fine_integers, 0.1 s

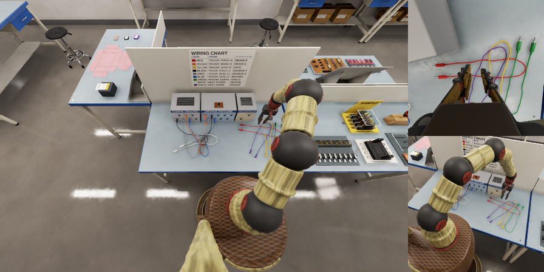R 660 -272 106, 2 1 -100, -18 -98 -1, 26. Base. Head 0 63. Camera 44 188 1084, 45 0 -90, 0 -100 0
66020,-27211,10583,-31203,2851,-263,2602,0,0,0,-21,11031

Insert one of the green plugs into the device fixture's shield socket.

66024,-32823,10203,-31240,3267,-159,2606,2,3,0,-26,11030
